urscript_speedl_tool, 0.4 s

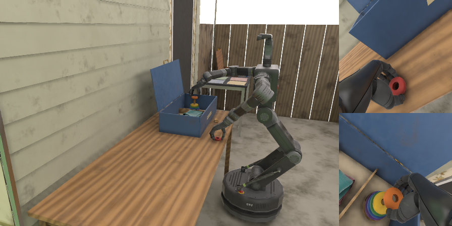R 243 633 2400, 0 100 0, -94 0 35, 55, tips 15 15 124, 21 84 126, 4 85 125, -12 80 122, -27 81 109. L 358 776 1779, 0 100 0, 94 0 -35, 45, tips 15 -18 124, 21 -77 125, 4 -78 125, -13 -71 121, -28 -74 109. Base. Camera 1572, 0 31 95, 100 -1 0

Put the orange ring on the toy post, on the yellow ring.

speedl(in_tool([0.001, -0.002, 0.016, 0.00, 0.00, 0.00]), a=5) # right
rq_move(149) # right
set_thumb([0.000, 0.000, 0.000]) # right
set_index([0.000, 0.000, 0.000]) # right
set_middle([0.000, 0.000, 0.000]) # right
set_ring([0.000, 0.000, 0.000]) # right
set_little([0.000, 0.000, 0.000]) # right
speedl(in_tool([0.000, 0.000, 0.000, 0.00, 0.00, 0.00]), a=5) # left
rq_move(177) # left
set_thumb([0.000, 0.000, 0.000]) # left
set_index([0.000, 0.000, 0.000]) # left
set_middle([0.000, 0.000, 0.000]) # left
set_ring([0.000, 0.000, 0.000]) # left
set_little([0.000, 0.000, 0.000]) # left
set_base([0.000, 0.000, 0.000])
